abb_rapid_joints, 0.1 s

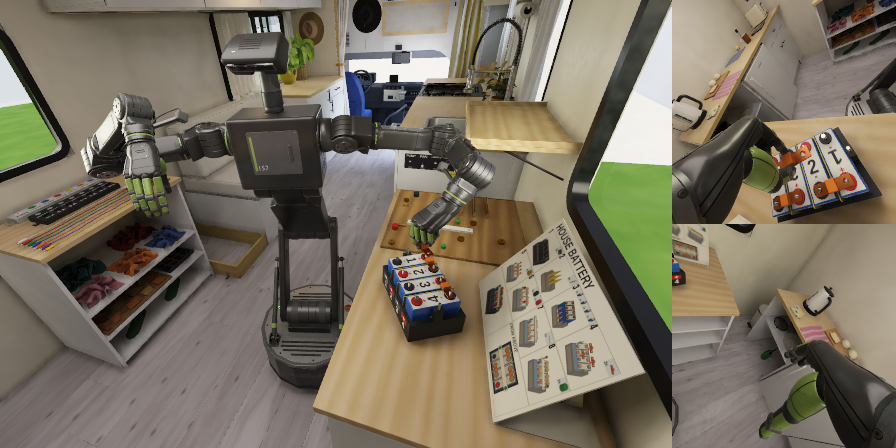R joints 86 62 -46 129 -92 95 -139, 381 -210 382, 0 -1 -100, 92 39 0, 96, tips 15 -12 123, 21 106 124, 4 106 125, -13 107 122, -28 104 102. L joints -32 82 38 98 118 -81 -67, 352 437 214, 0 0 -100, -36 93 0, 6, tips 15 -32 124, 15 -61 125, 7 -45 63, -10 -42 56, -22 -42 51. Torso joints 457. Base. Camera 1005 282 726, -82 -10 -56, -7 100 -7
T_ROB_R: MoveAbsJ [85.9,62.5,-46.5,128.9,-91.8,95.2,-139.2], vmax, fine, tool0;
T_ROB_R: g_MoveTo 96.0;
T_ROB_R: Set_thumb [15.0,-12.1,123.1];
T_ROB_R: Set_index [21.1,105.7,124.2];
T_ROB_R: Set_middle [4.0,106.3,125.3];
T_ROB_R: Set_ring [-12.5,106.7,121.6];
T_ROB_R: Set_little [-28.1,104.4,102.2];
T_ROB_L: MoveAbsJ [-32.1,81.9,38.0,98.2,117.7,-81.2,-66.6], vmax, fine, tool0;
T_ROB_L: g_MoveTo 6.3;
T_ROB_L: Set_thumb [14.9,-31.9,123.7];
T_ROB_L: Set_index [15.4,-61.4,125.2];
T_ROB_L: Set_middle [6.7,-45.0,62.9];
T_ROB_L: Set_ring [-9.8,-42.2,56.0];
T_ROB_L: Set_little [-21.9,-41.9,51.0];
Set_torso [457.2];
Set_base [0.0,0.0,0.0];

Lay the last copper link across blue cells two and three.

T_ROB_R: Set_thumb [14.9,-12.0,123.1];
T_ROB_L: MoveAbsJ [-33.7,92.9,30.7,97.7,127.0,-72.6,-72.3], vmax, fine, tool0;
T_ROB_L: g_MoveTo 0.0;
T_ROB_L: Set_thumb [16.7,-47.2,118.7];
T_ROB_L: Set_index [18.1,-45.9,119.9];
T_ROB_L: Set_middle [6.6,-44.6,62.8];
T_ROB_L: Set_ring [-10.0,-41.6,56.5];
T_ROB_L: Set_little [-21.6,-42.0,51.1];
Set_base [0.2,0.0,0.0];
